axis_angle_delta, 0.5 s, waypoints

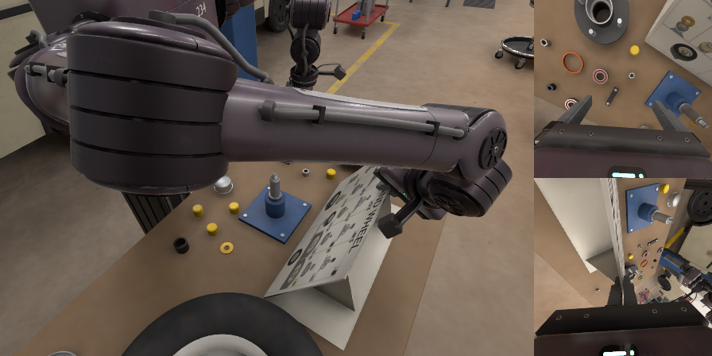R 526 -61 249, -30 59 -75, -83 22 51, 3. L 301 200 180, 0 0 -100, 17 -99 0, 110. Base. Camera 453 -489 664, -25 66 -71, 95 32 -4

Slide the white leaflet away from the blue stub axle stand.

right position: 1.2 -0.3 0.4; rotation: 0.64 -0.26 -0.72 0.1; gripper: 0.0
left position: 0.0 0.0 0.0
base: 0.0 0.0 0.0
